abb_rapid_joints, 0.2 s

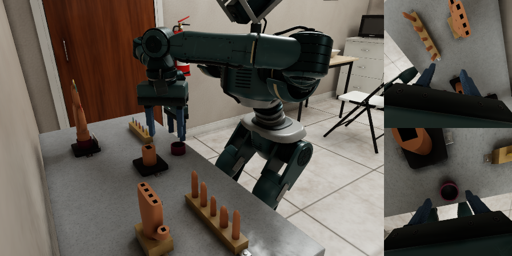R joints 100 28 -107 123 -89 75 -87, 333 -68 84, 1 0 -100, 2 -100 0, 82. L joints 114 41 -103 88 -72 94 -83, 499 217 242, 0 0 -100, 78 -63 0, 59. Torso joints 310. Base. Camera 740 773 510, -45 -80 -40, -87 50 -3
T_ROB_R: MoveAbsJ [100.0,28.0,-106.8,123.0,-89.4,75.3,-87.3], vmax, fine, tool0;
T_ROB_R: g_MoveTo 82.0;
T_ROB_L: MoveAbsJ [114.2,40.9,-102.7,87.8,-71.9,94.2,-83.3], vmax, fine, tool0;
T_ROB_L: g_MoveTo 59.5;
Set_torso [310.4];
Set_base [0.0,0.0,0.0];

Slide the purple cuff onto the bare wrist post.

T_ROB_R: MoveAbsJ [100.0,28.2,-106.9,123.1,-89.6,75.2,-87.3], vmax, fine, tool0;
T_ROB_L: MoveAbsJ [113.2,40.5,-104.3,83.3,-72.6,93.4,-78.7], vmax, fine, tool0;
Set_base [-0.2,-0.2,0.0];
